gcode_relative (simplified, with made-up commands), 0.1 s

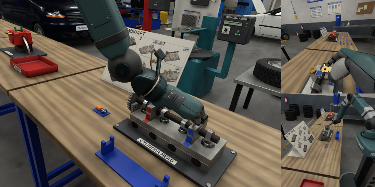R 421 -565 992, 67 -15 -72, -23 -97 -1, 9, tips 17 29 124, 16 63 126, 7 45 63. Base. Camera -39 -678 1279, 76 47 -45, 56 -83 7

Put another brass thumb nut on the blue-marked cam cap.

G91 G1 X0.0 Y0.0 Z0.0 A0.0 B0.0 C0.0 S0.0
